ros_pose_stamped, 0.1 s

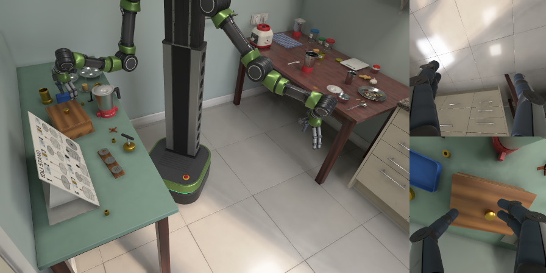R 432 -448 167, 1 2 -100, 24 97 2, 69, tips 0 -44 146, 12 42 146, -12 43 147. L 228 820 127, 6 13 -99, -89 -44 -11, 126, tips 0 75 145, 12 -74 147, -12 -74 147. Base. Camera 1406 594 1012, -73 -20 -66, -32 95 6
right_pose: {position: {x: 0.4317, y: -0.4483, z: 0.1668}, orientation: {x: 0.119, y: 0.993, z: 0.008, w: 0.005}}
right_gripper: {position: 0.0690}
right_thumb: {thumb_x: 0.0000, thumb_y: -0.0436, thumb_z: 0.1455}
right_index: {index_x: 0.0115, index_y: 0.0424, index_z: 0.1464}
right_middle: {middle_x: -0.0115, middle_y: 0.0426, middle_z: 0.1467}
left_pose: {position: {x: 0.2284, y: 0.8204, z: 0.1266}, orientation: {x: -0.847, y: 0.526, z: 0.012, w: 0.072}}
left_gripper: {position: 0.1261}
left_thumb: {thumb_x: 0.0000, thumb_y: 0.0752, thumb_z: 0.1454}
left_index: {index_x: 0.0115, index_y: -0.0741, index_z: 0.1465}
left_middle: {middle_x: -0.0115, middle_y: -0.0741, middle_z: 0.1465}
base: {forward: 0.0000, left: 0.0000, turn_left: 0.000}

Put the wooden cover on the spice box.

right_pose: {position: {x: 0.3859, y: -0.4652, z: 0.1919}, orientation: {x: 0.118, y: 0.993, z: 0.001, w: 0.001}}
right_gripper: {position: 0.0691}
right_thumb: {thumb_x: 0.0000, thumb_y: -0.0435, thumb_z: 0.1456}
right_index: {index_x: 0.0115, index_y: 0.0428, index_z: 0.1462}
right_middle: {middle_x: -0.0115, middle_y: 0.0424, middle_z: 0.1465}
left_pose: {position: {x: 0.2287, y: 0.8202, z: 0.1266}, orientation: {x: -0.847, y: 0.526, z: 0.012, w: 0.072}}
base: {forward: -0.0001, left: -0.0001, turn_left: 0.000}
